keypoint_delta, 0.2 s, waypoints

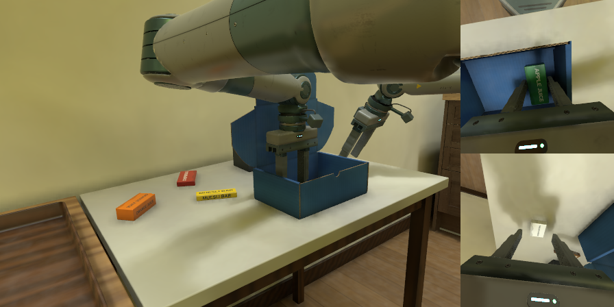R 370 273 1000, -32 88 34, -74 0 -67, 80. L 141 299 757, -1 100 0, -84 -1 -55, 55. Base. Camera 322, -1 24 97, 100 6 0

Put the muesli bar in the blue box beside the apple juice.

R500500500 L501472499493500495505500503 B500500500
